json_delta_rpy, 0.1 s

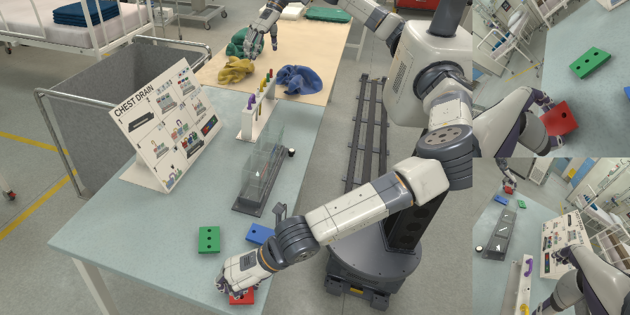R 575 -62 301, 0 0 -100, 61 80 0, 96, tips 15 -12 123, 21 106 124, 4 106 125, -13 107 122, -28 104 102. L 557 660 20, 0 0 -100, -99 -17 0, 49, tips 15 -14 125, 24 -77 125, 6 -78 125, -9 -40 61, -20 -39 55. Camera 515 1048 724, 11 -77 -63, -99 -14 0

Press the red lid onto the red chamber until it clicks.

{"left": {"position": {"x": 0.0, "y": 0.0, "z": 1.5}, "grip": 0.36, "ring": {"ring_x": -0.4, "ring_y": 0.1, "ring_z": -1.3}}}
